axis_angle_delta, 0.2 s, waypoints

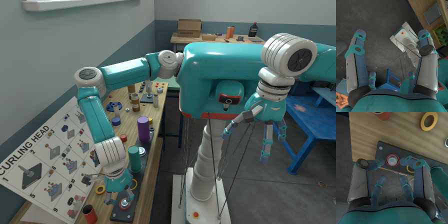R 450 -402 87, 0 1 -100, -88 48 0, 48, tips 0 -31 123, 31 0 123, 0 31 123, -31 0 123. L 418 -22 355, 0 0 -100, 0 -100 0, 126, tips 0 73 123, 73 0 123, 0 -73 123, -73 0 123. Base. Camera 768 -230 663, -82 -4 -57, -6 100 2

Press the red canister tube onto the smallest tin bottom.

right position: 1.2 -2.3 3.9; rotation: 0.00 0.03 -1.00 2.0; gripper: 4.8; thumb: 0.0 0.0 0.0; index: 0.0 0.0 0.0; middle: 0.0 0.0 0.0; ring: 0.1 0.0 0.0
left position: 0.0 0.0 0.0
base: 0.0 0.0 0.0
